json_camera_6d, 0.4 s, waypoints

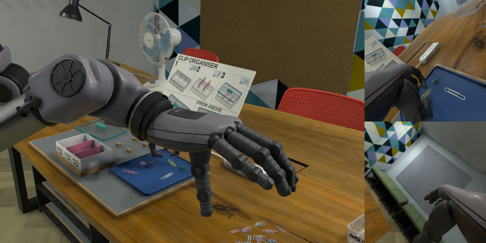R 77 89 465, 45 89 -1, 78 -40 -49, 96, tips 15 -12 123, 26 105 124, 5 106 125, -16 106 122, -40 102 103. L -50 110 1184, 2 93 37, -94 15 -31, 10, tips 16 -29 108, 22 -64 109, 5 -43 74, -11 -40 66, -27 -38 60. Base. Camera 589, 0 -93 -37
{"right": {"position": [0.077, 0.089, 0.465], "rotation": [0.441, -0.210, 0.872, 0.776, -0.399, -0.489], "gripper": 0.096, "thumb": [0.015, -0.012, 0.123], "index": [0.026, 0.105, 0.124], "middle": [0.005, 0.106, 0.125], "ring": [-0.016, 0.106, 0.122], "little": [-0.040, 0.102, 0.103]}, "left": {"position": [-0.050, 0.110, 1.184], "rotation": [0.341, 0.345, -0.875, -0.940, 0.147, -0.308], "gripper": 0.010, "thumb": [0.016, -0.029, 0.108], "index": [0.022, -0.064, 0.109], "middle": [0.005, -0.043, 0.074], "ring": [-0.011, -0.040, 0.066], "little": [-0.027, -0.038, 0.060]}, "base": [0.000, 0.000, 0.000]}

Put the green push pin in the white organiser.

{"right": {"position": [0.076, 0.089, 0.466], "rotation": [0.441, -0.211, 0.873, 0.777, -0.398, -0.488], "gripper": 0.096, "thumb": [0.015, -0.012, 0.123], "index": [0.026, 0.105, 0.124], "middle": [0.005, 0.106, 0.125], "ring": [-0.016, 0.106, 0.122], "little": [-0.040, 0.102, 0.103]}, "left": {"position": [-0.003, 0.119, 1.177], "rotation": [0.300, 0.349, -0.888, -0.954, 0.106, -0.281], "gripper": 0.010, "thumb": [0.016, -0.029, 0.108], "index": [0.023, -0.064, 0.109], "middle": [0.005, -0.044, 0.074], "ring": [-0.011, -0.041, 0.066], "little": [-0.027, -0.038, 0.059]}, "base": [0.000, 0.000, 0.000]}
